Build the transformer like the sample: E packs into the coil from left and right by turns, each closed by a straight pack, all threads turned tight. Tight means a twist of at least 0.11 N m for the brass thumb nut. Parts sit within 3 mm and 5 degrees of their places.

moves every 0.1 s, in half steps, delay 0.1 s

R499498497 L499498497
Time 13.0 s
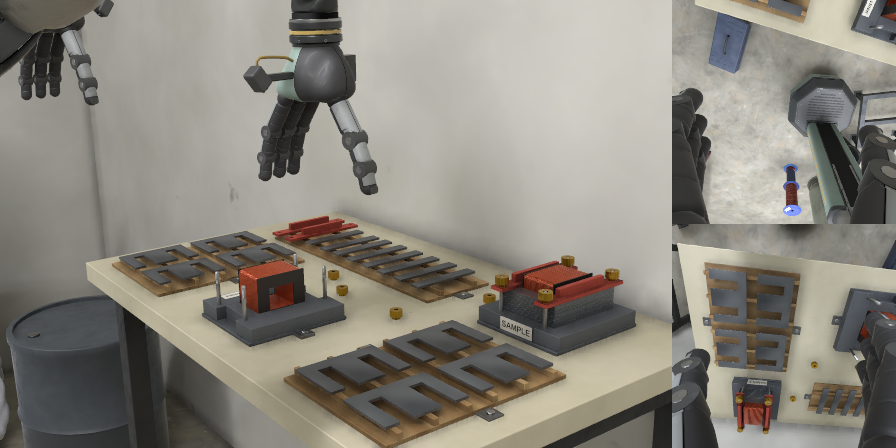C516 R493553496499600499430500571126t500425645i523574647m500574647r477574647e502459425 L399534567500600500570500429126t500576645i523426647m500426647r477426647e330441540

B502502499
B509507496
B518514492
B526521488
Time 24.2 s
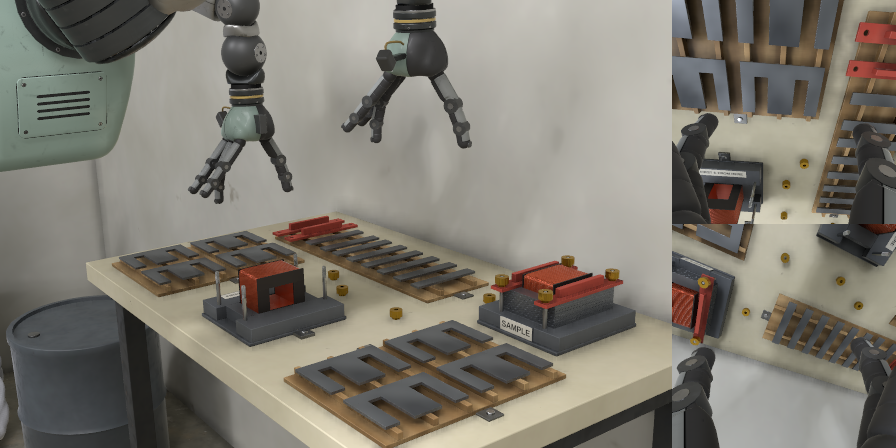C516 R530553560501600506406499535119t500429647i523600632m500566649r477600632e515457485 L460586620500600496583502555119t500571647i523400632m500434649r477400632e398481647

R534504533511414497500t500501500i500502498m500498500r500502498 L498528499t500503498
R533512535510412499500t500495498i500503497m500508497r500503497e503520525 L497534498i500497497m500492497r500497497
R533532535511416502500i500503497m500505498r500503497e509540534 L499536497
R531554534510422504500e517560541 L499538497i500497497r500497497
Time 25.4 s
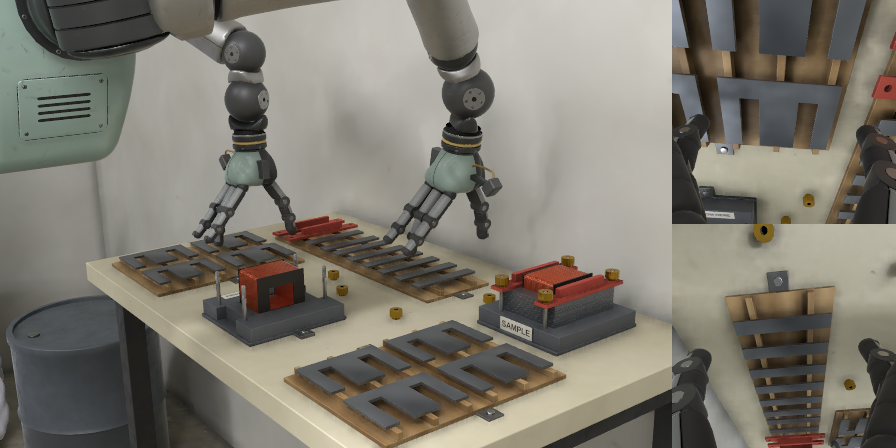C516 R541602573489599513417498445126t500426645i523600632m500572646r477600632e521494502 L460605620500600496583502555126t500574645i523400631m500428646r477400631e402492647

R500526500
hold
L499498497
hold
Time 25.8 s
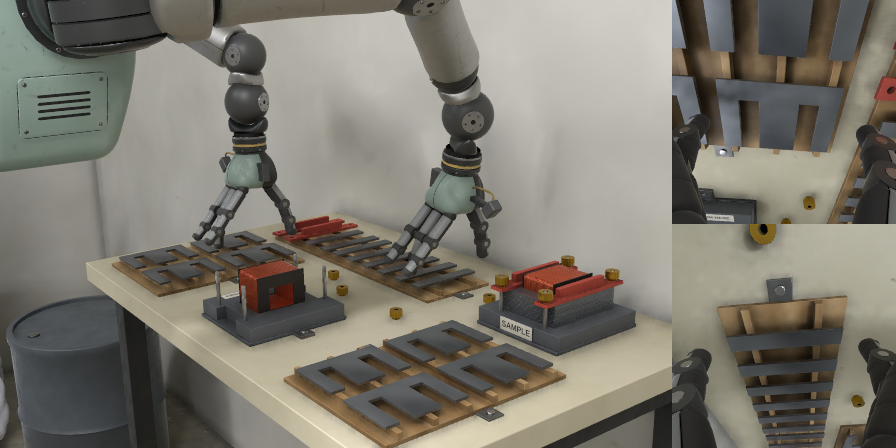C516 R541606573490599513417499445126t500426645i523600632m500572646r477600632e521496502 L460606620501600496583502555126t500574645i523400631m500428646r477400631e402494648

hold
R499498497500498500500
R498504496 L496504500
R497516498 L493516500
R496526500 L490524501
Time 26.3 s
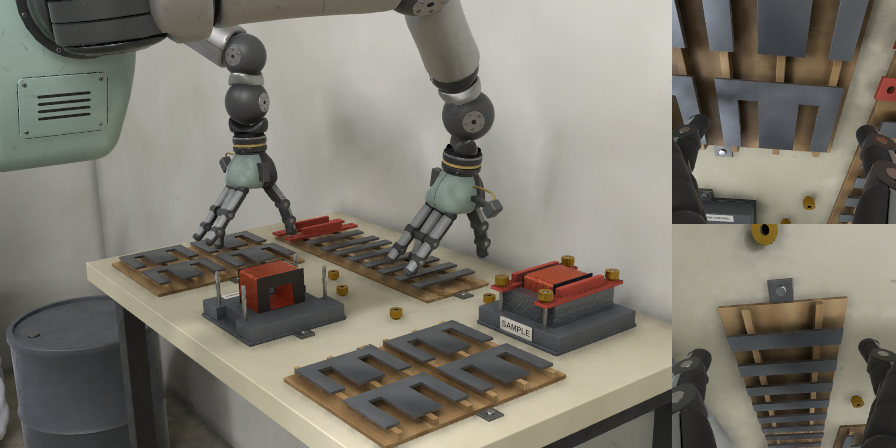C516 R541607573489599513417499444126t500426645i523600632m500572646r477600632e521497503 L460607620501600496583502555126t500574645i523400631m500428646r477400631e402495648

R496526500502502501500 L493526500
R497522501 L496522500
R499518497500500500500 L497518498
R498510496 L498510496
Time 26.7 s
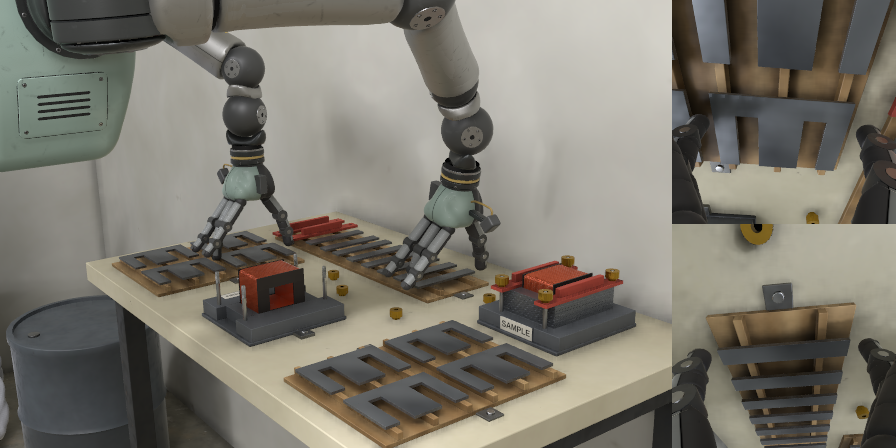C516 R541612574489598514417498445126t500426645i523600632m500572646r477600632e520501504 L459612621501600496583502555126t500574645i523400631m500428646r477400631e402498648

L498504496
hold
R499498497
hold
Rt500503500i500503497m500496500r500503497 Lt500496500i500498498m500504500r500498498
Rt500507500m500492500 Lt500492500m500508500
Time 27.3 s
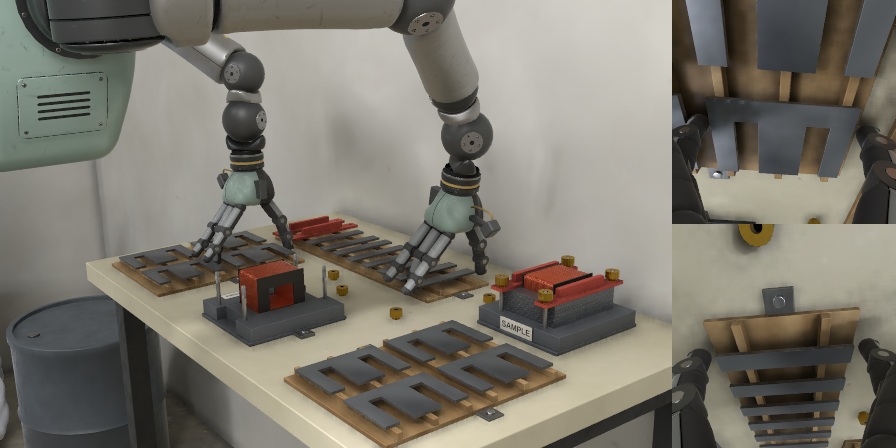C516 R541613574489598513417498445126t500426645i523600632m500572646r477600632e520501504 L459613620500600496583502555126t500574645i523400631m500428646r477400631e402498648

Rt500510500m500490500 Lt500490500m500510500
Rm500495500 Lt500497501m500506502
Rt500504502i500503498m500489503r500503498 Lt500486504i500500499m500524505r500500499
Rt500518504i500500499m500465503r500500499 Lt500471505i500502502m500548502r500502502
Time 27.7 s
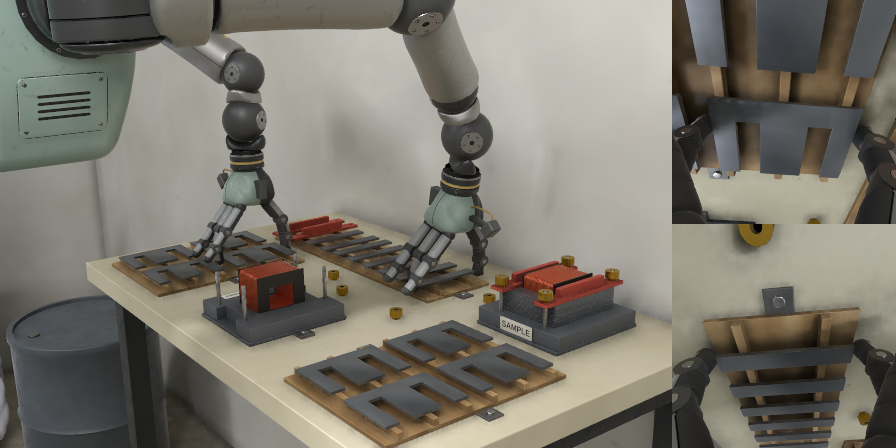C516 R541613574489598513417498445116t500433645i523600632m500567646r477600632e520501504 L459613621501600496583502555117t500568645i523401632m500434647r477401632e402498648

Rt500534504i500497503m500443497r500497503 Lt500461503i500505504m500561496r500505504
Rt500541503i500494505m500439493r500494505 L498498499500498500500t500460503i500505504r500505504
Rt500543501i500494505m500439491r500494505 Lt500458501i500506504m500560493r500506504
Ri500494505r500494505 Li500505503r500505503
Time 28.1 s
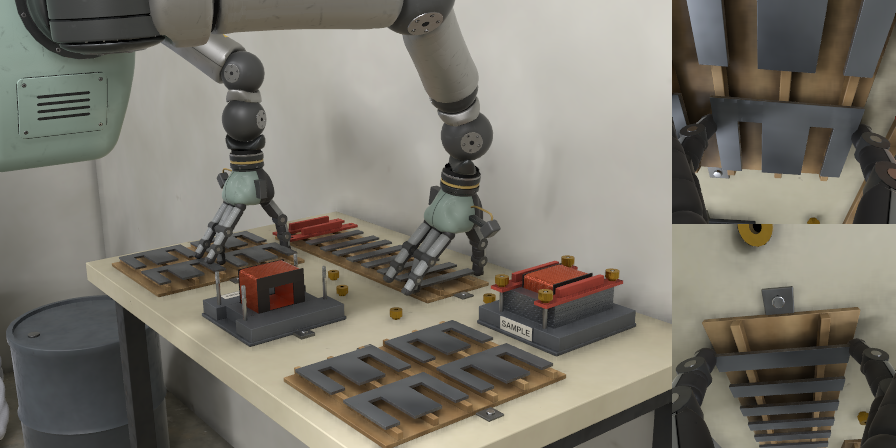C516 R541613574489598513417498445113t500432646i523597634m500562647r477597634e520501504 L459613621501600496583502556113t500568646i523406636m500437648r477406637e402498648

Ri500493505r500493505 L499500497i500504503r500504503
Ri500493504r500493504 Li500507504r500506504
Ri500496502r500496502
Ri500496502r500496502 Li500505503r500503502
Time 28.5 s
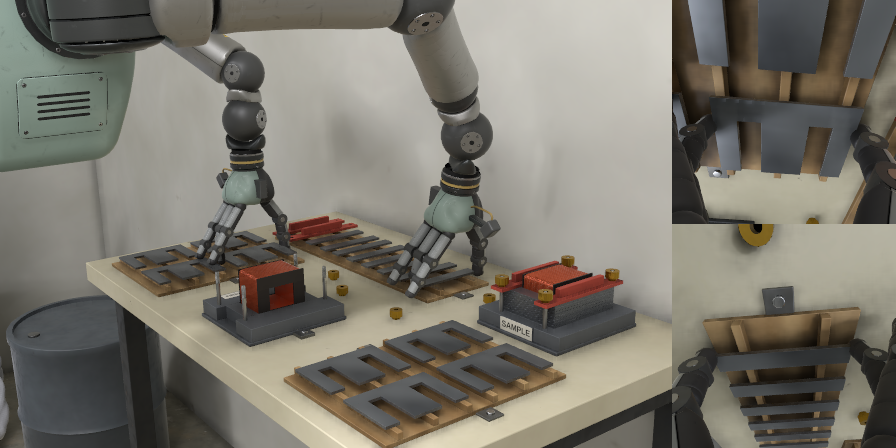C516 R541613574489598514417498445113t500432646i523588640m500563647r477588640e520501504 L459613621500600496583502556113t500567646i523409638m500436648r477410639e402498648

Ri500494503r500494503 Li500507504
R498498496i500493504r500493504
hold
Ri500495502r500495502
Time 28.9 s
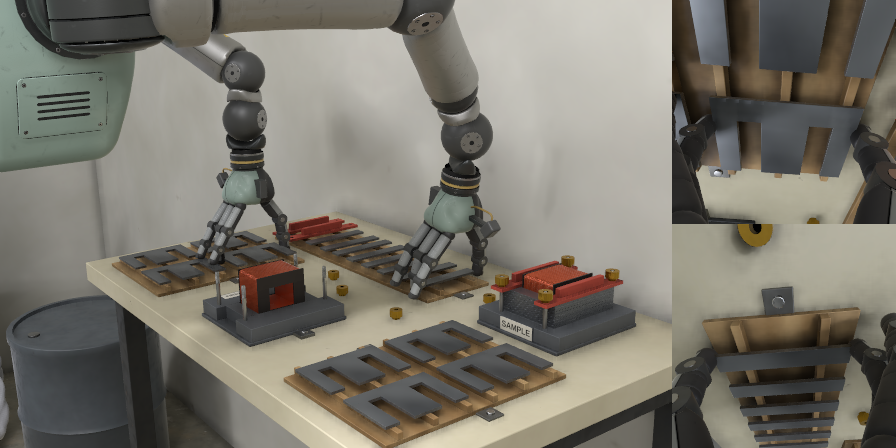C516 R541613574489598513417498445112t500432645i523582643m500563647r477582643e520501504 L458613620500600496583502556113t500567646i523410639m500436648r477411640e403498648

hold
hold
Li500489492r500489491
Li500483486r500483486
Li500483486r500483486
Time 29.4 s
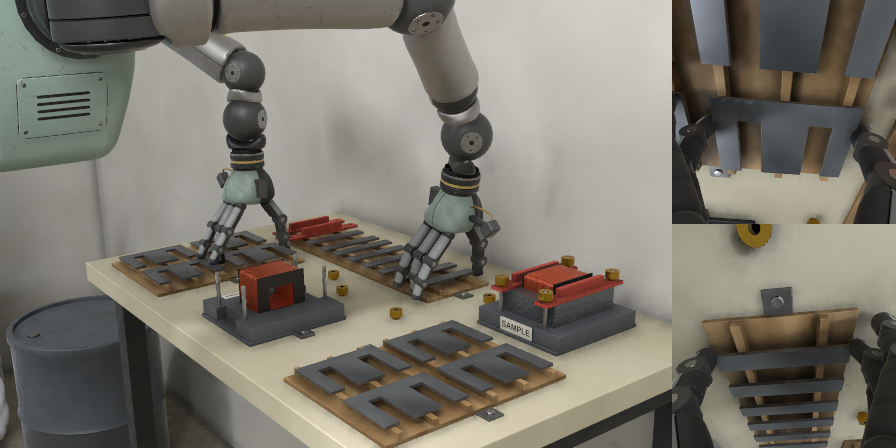C516 R541613574489598513417498445113t500432645i523578645m500563647r477578645e520501504 L459613621500600496583502556113t500567646i523405636m500436648r477406636e403498648

Lr500494495
Li500500499
Li500504504r500503503
Lr500503503
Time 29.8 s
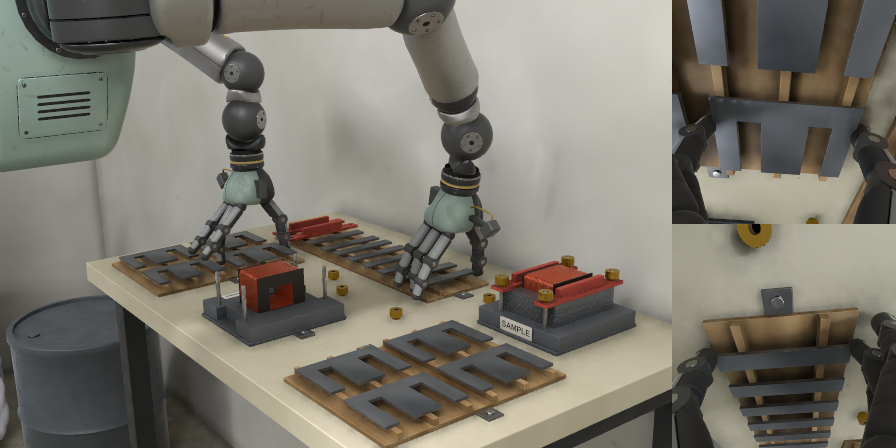C516 R541613574489598513417498445113t500432645i523578645m500563647r477578645e520501504 L459613621501600496583501556113t500567646i523396628m500436648r477396628e402498648

hold
hold
Ri500513493r500513493
Ri500519489r500519489
Ri500518488r500518488
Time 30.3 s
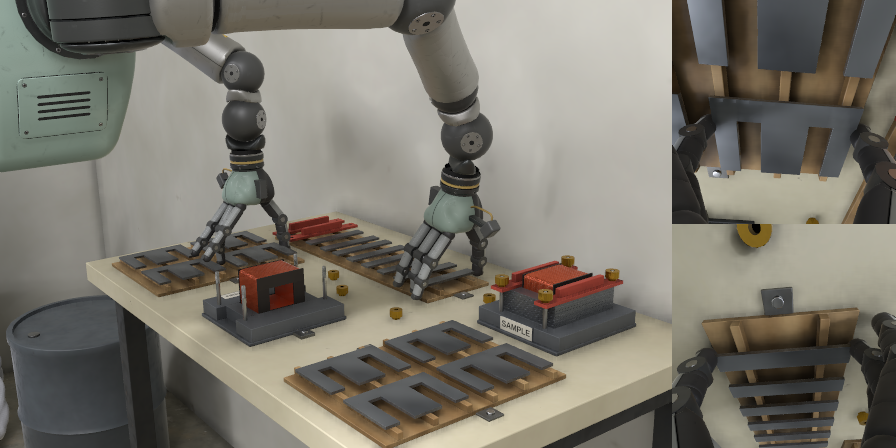C516 R541613574489598513417498445113t500432645i523584642m500563647r477584642e520501504 L459613621501600496583501556113t500567646i523398629m500436648r477398630e402498648

Ri500514489r500514489
Ri500509493r500509493
hold
hold
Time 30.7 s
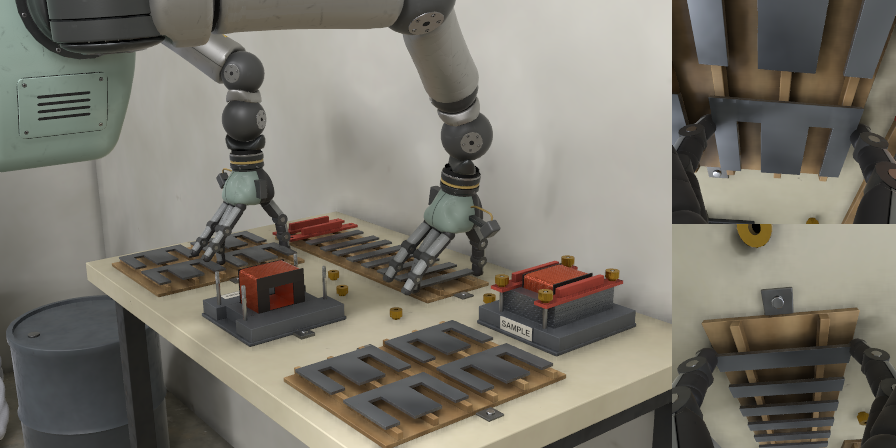C516 R541613574489598513417498445113t500432645i523603629m500563647r477603629e520501504 L459613621501600496583501556113t500567646i523398629m500436648r477398630e402498648

hold
hold
R496478495 L499488497
R491458487 L499474494
R470456462 L498462480
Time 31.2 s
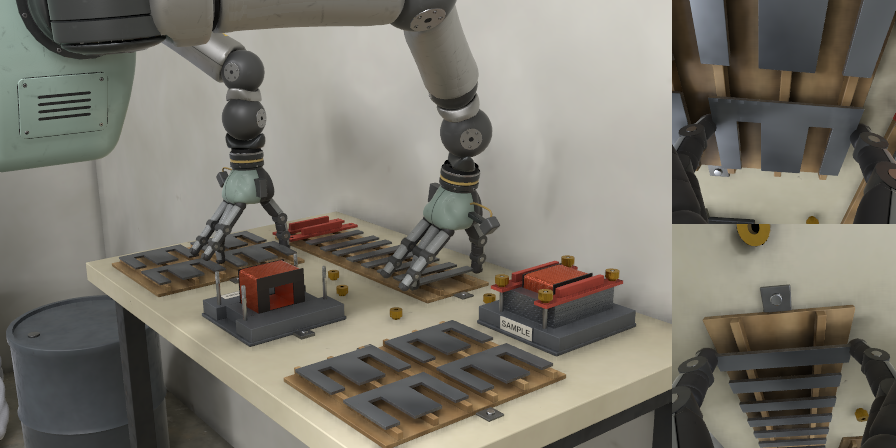C516 R540609573489599513417498445113t500432646i523603629m500563647r477603629e521498502 L459611621501600496583502556113t500567646i523398629m500436648r477398630e402497648

R446468435 L497458460498502499500
R432482420 L496468439498500496500
R430492416 L495486426495500497500
R427498416 L492496422495500497500e527502491
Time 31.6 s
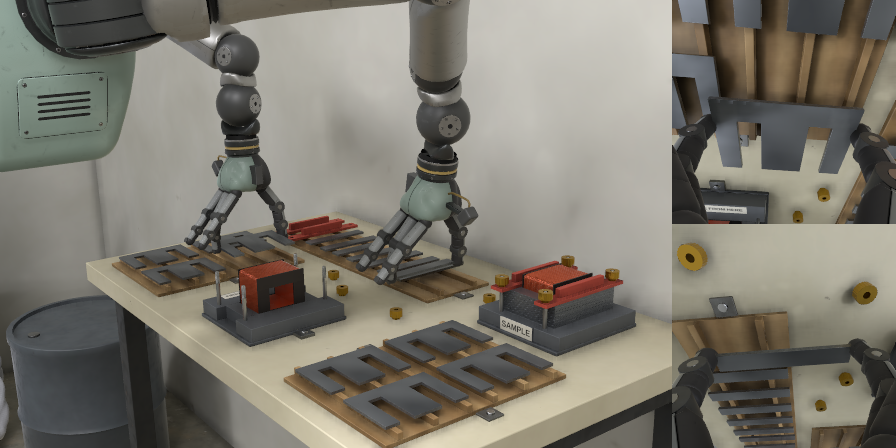C516 R527605558490599514417499445113t500432646i523603629m500563647r477603629e527492485 L458605609502600494583501556113t500567646i523398629m500436648r477398630e402495648

R426498418 L495498421495500497500
R427498416 L493498420493500496500
R426500415e505496435 L493498420493502496500
R425500417e504508434 L492498422495502497500
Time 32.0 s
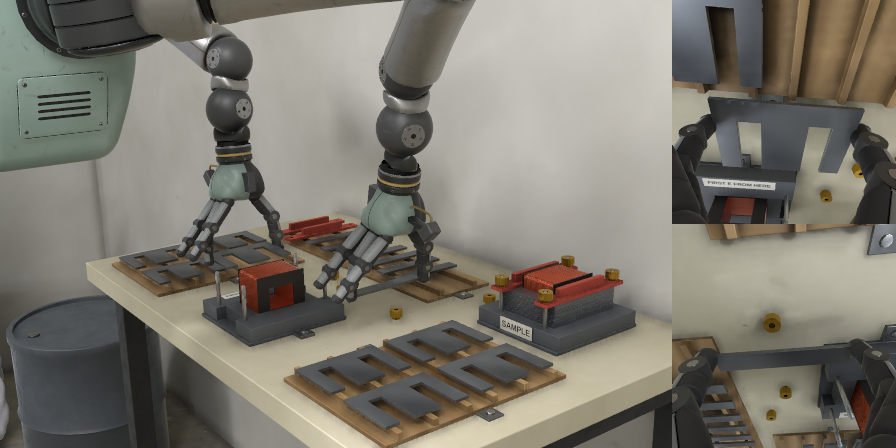C516 R511605540489599514417499445113t500432646i523603629m500563647r477603629e529491469 L457605592505599490583501555113t500567646i523398629m500436648r477398630e408497646

R426498418e501522430 L492498422495500497500
R431498419 L496498427495500497500
R434500425 L499502438495500497500
R443506455 L503504454
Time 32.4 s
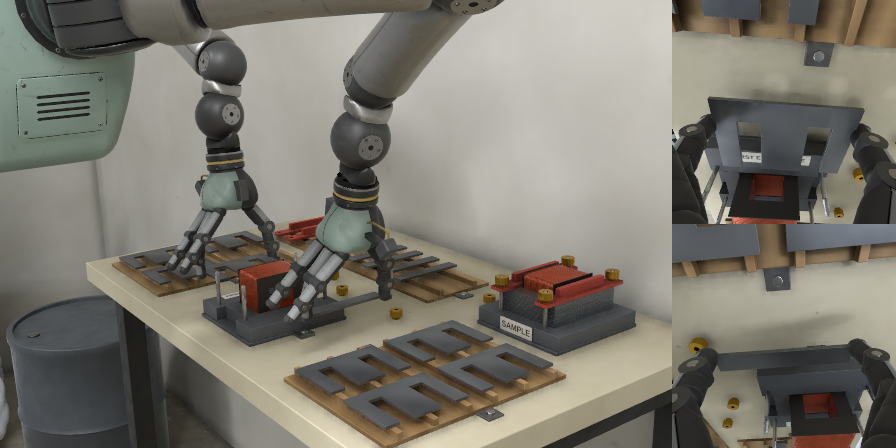C516 R496605523489598514417499445113t500432646i523603629m500563647r477603629e528495454 L456606576507599487583501555113t500567646i523398629m500436648r477398630e417500642

R461510487 L505506473
R478506501 L505504489
hold
R497498501
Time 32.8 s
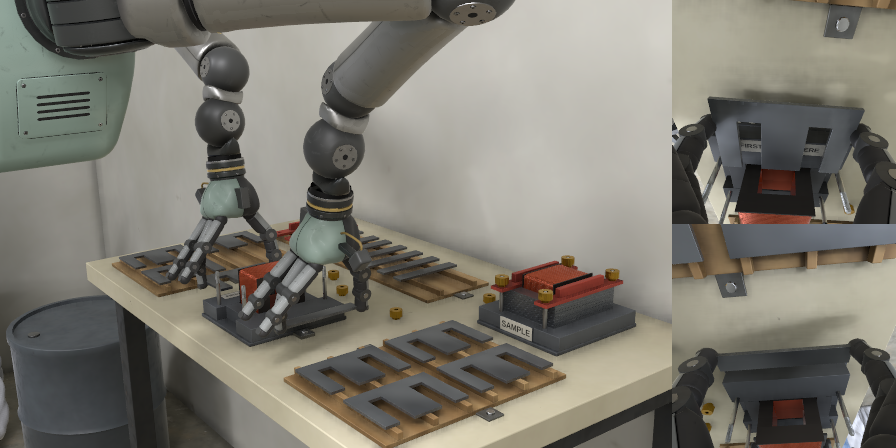C516 R491607521489599513417498444113t500432646i523603629m500563647r477603629e528497455 L458607573507599486583501555113t500567646i523398629m500436648r477398630e420501640

hold
hold
hold
L499498502
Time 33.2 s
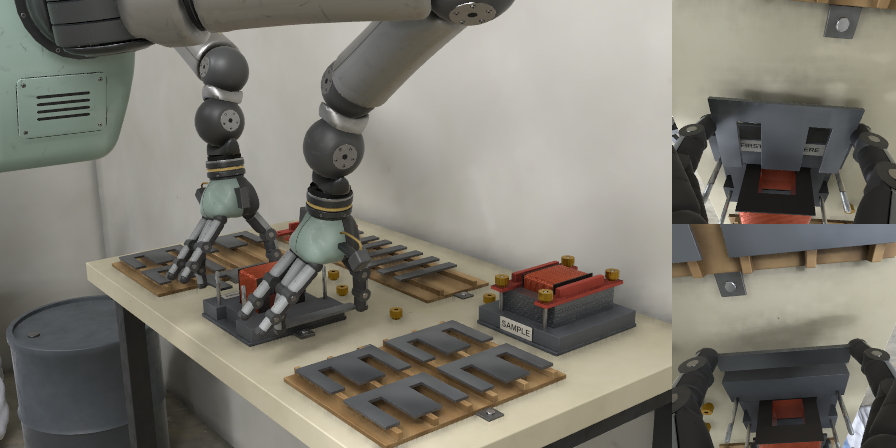C516 R491606521489599513417498444113t500432646i523603629m500563647r477603629e528497455 L457607573508599486583501555113t500567646i523398629m500436648r477398630e420501640

R499498502
hold
hold
hold
R491500511502500501500 L500496493508500505500
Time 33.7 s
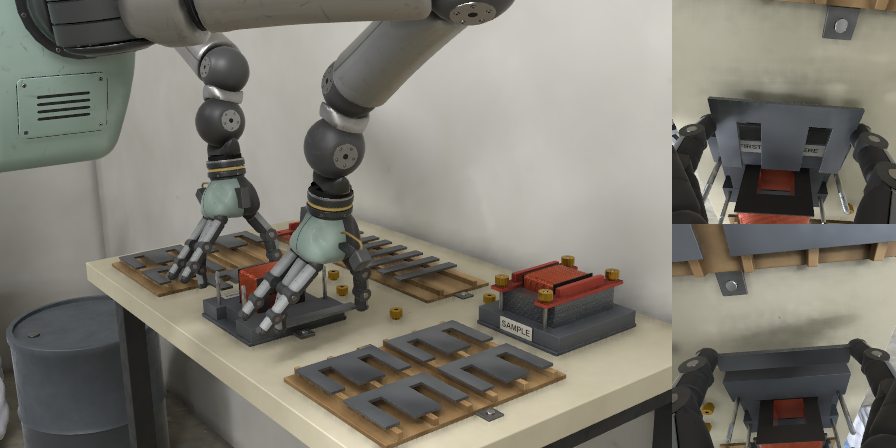C516 R491606521489599513417498444113t500432646i523603629m500563647r477603629e529497456 L458607573507599486583501555113t500567646i523398629m500436648r477398630e420501640

R482500522 L502496485515500510500
R477500528502500501500 L509498478514500509500
R478500531504500500500e503504537 L512498477510500506500
R478498531e501498536 L508498479507500504500
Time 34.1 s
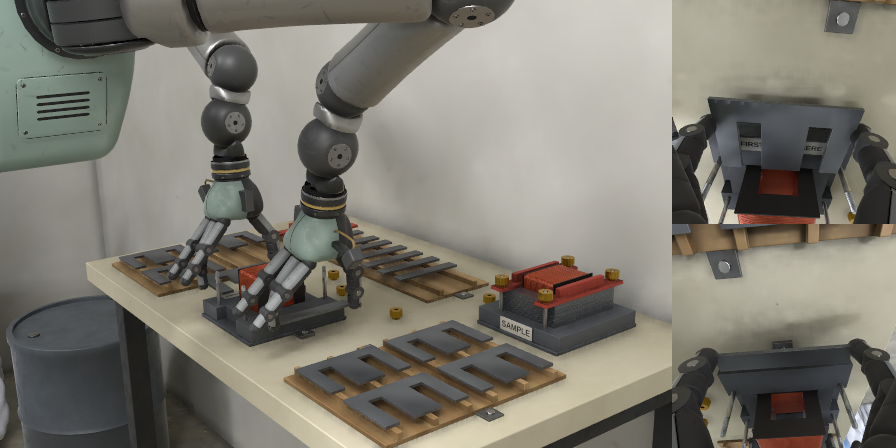C516 R488607526488598514417498444113t500432646i523603629m500563647r477603629e529498462 L459607570502600494583501555113t500567646i523398629m500436648r477398630e432500632

R476498530502500501500 L506498483
R475498532503500502500 L506498483503500502500
R478500531 L509498482505500503500
R480502528 L514498478507500504500
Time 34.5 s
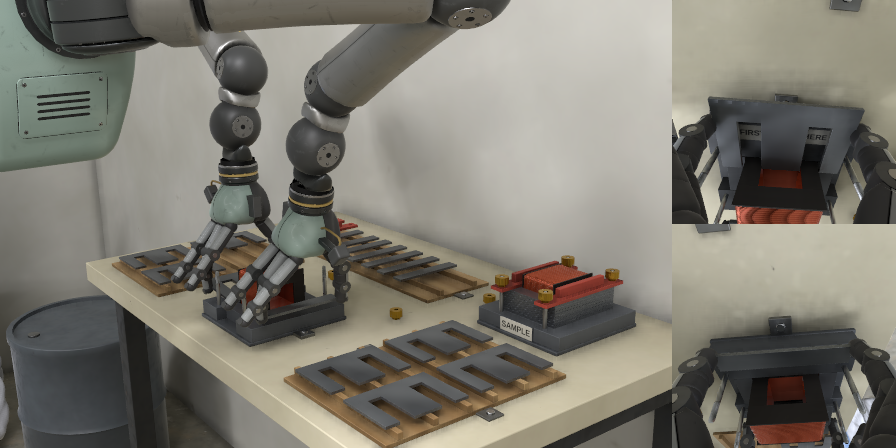C516 R483607533487598517417499444113t500432646i523603629m500563647r477603629e529499470 L461607566499600498583501555113t500567646i523398629m500436648r477398630e438500627

R482502522502500501500 L515498476507500504500
R486504515 L513500480505500503500e530496467
R492506509 L507504485503500502500
hold
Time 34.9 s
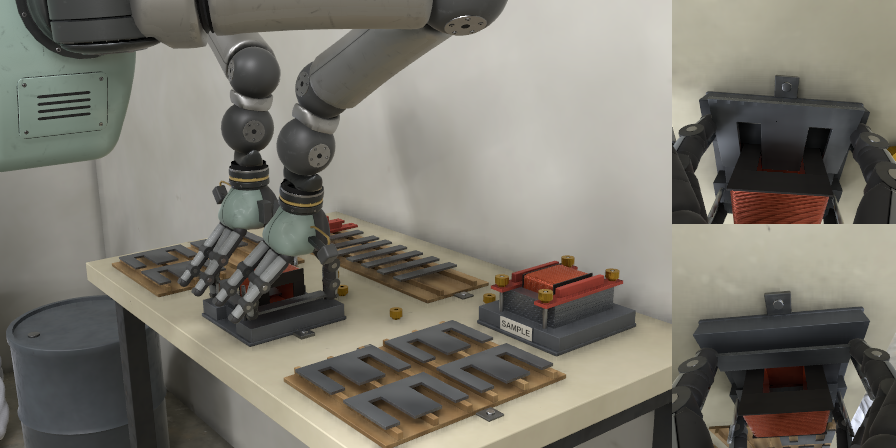C516 R480608538487598517417499444113t500432646i523603629m500563647r477603629e529501474 L464607562496600502583502555113t500567646i523398629m500436648r477398630e445500620

hold
R497498501 L498498499
hold
Rt500532503m500453498 Lt500469503m500547499
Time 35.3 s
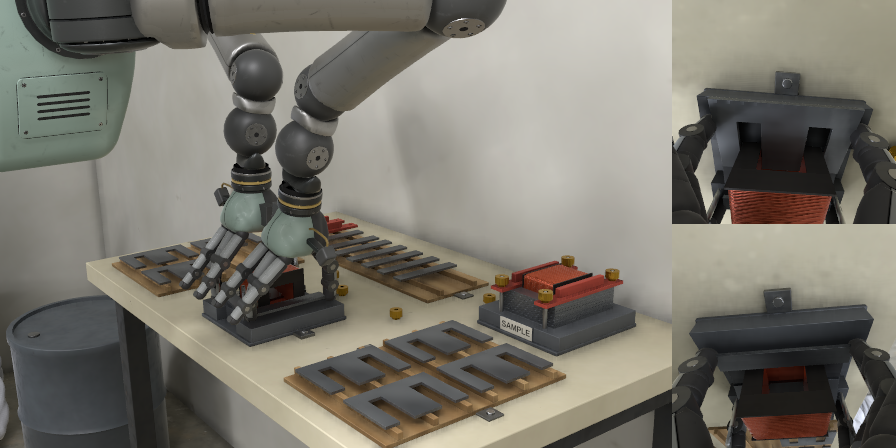C516 R480609538487598517417499444113t500432646i523603629m500563647r477603629e529501475 L464608561496600503583502556113t500567646i523398629m500436648r477398630e445500619

Rt500511502m500484502 Lt500490502m500516502
Rt500499500m500501500 Lt500501500m500499500
hold
Rt500499500 L498498499t500501500m500500501
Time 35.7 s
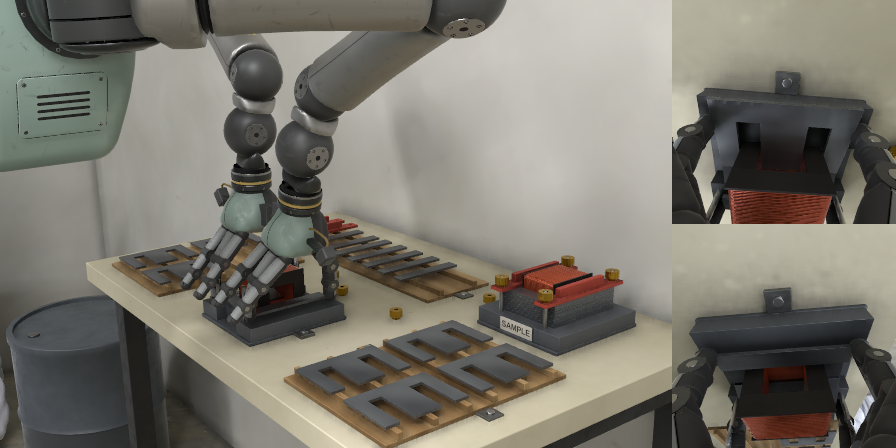C516 R480609538487598517417499444117t500431645i523603629m500565647r477603629e529501475 L464608561496600503583502556117t500568646i523398629m500434647r477398630e445500619

Rm500500501 Lt500501500
Rt500498500m500502501 Lt500504500m500498501
Rt500494500m500506501 Lt500507499m500496500
Rt500495500m500505500 Lt500507499m500496499r500499499
